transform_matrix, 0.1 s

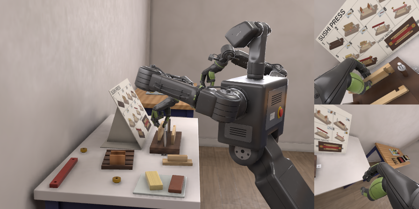R 401 -340 233, 1 3 -100, 97 -26 0, 22, tips 15 28 124, 24 65 126, 7 65 125, -10 40 66, -22 39 60. L 455 1 92, -3 5 -100, -87 -49 0, 7, tips 15 -34 124, 24 -56 125, 7 -57 125, -10 -42 56, -22 -42 51. Base. Camera -461 1305 528, 57 -79 -21, -81 -59 2
right matrix: 0.256 0.967 0.008 0.401 0.966 -0.256 0.032 -0.340 0.032 -0.001 -0.999 0.233; gripper: 0.022; thumb: 0.015 0.028 0.124; index: 0.024 0.065 0.126; middle: 0.007 0.065 0.125; ring: -0.010 0.040 0.066; little: -0.022 0.039 0.060
left matrix: 0.492 -0.870 -0.031 0.455 -0.869 -0.493 0.047 0.001 -0.056 0.004 -0.998 0.092; gripper: 0.007; thumb: 0.015 -0.034 0.124; index: 0.024 -0.056 0.125; middle: 0.007 -0.057 0.125; ring: -0.010 -0.042 0.056; little: -0.022 -0.042 0.051
base: 0.000 0.000 0.000

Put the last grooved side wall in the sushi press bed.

right matrix: 0.256 0.967 0.007 0.401 0.966 -0.256 0.030 -0.340 0.031 -0.001 -1.000 0.233; middle: 0.007 0.066 0.125; little: -0.021 0.039 0.060
left matrix: 0.500 -0.866 -0.033 0.454 -0.864 -0.501 0.048 0.005 -0.058 0.005 -0.998 0.091; gripper: 0.000; thumb: 0.017 -0.047 0.120; index: 0.022 -0.050 0.123; middle: 0.006 -0.052 0.122; little: -0.021 -0.041 0.051
